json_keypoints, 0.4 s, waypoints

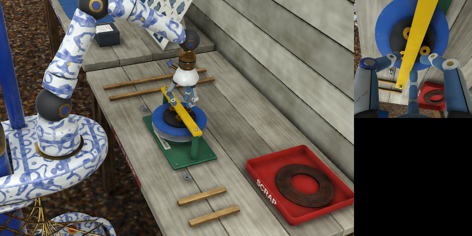R 518 -2 185, 0 0 -100, 98 -21 0, 39, tips 0 -34 147, 20 13 144, -20 13 144. Base. Camera -40 -1127 1063, 34 72 -61, 92 -39 6
{"arm": {"points": [517.1, -2.5, 305.4, 488.8, 3.8, 185.3, 546.3, -8.4, 185.5], "thumb": [0.0, -34.2, 146.8], "index": [20.2, 12.7, 144.4], "middle": [-20.3, 13.2, 144.3]}, "base": [0.0, 0.0, 0.000]}

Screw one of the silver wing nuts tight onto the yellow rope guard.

{"arm": {"points": [493.3, -84.6, 319.8, 470.2, -49.5, 199.8, 516.2, -119.4, 199.7], "thumb": [0.0, -40.6, 146.8], "index": [33.5, 19.8, 146.5], "middle": [-34.2, 19.7, 146.3]}, "base": [0.0, 0.1, 0.001]}
